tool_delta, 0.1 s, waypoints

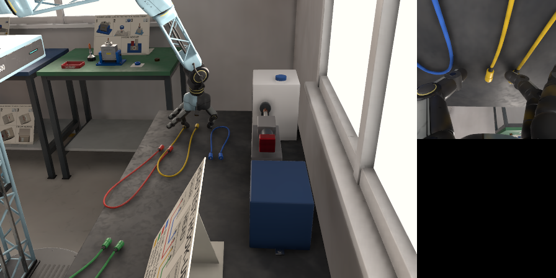R -71 723 1652, -2 95 31, -100 -4 5, 74, tips 0 -50 176, 30 123 158, 0 47 178, -30 123 158. Camera 749, -2 43 90, 100 4 0

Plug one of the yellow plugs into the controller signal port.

R500517502500500500501t500501500i500502498m500500500r500502498
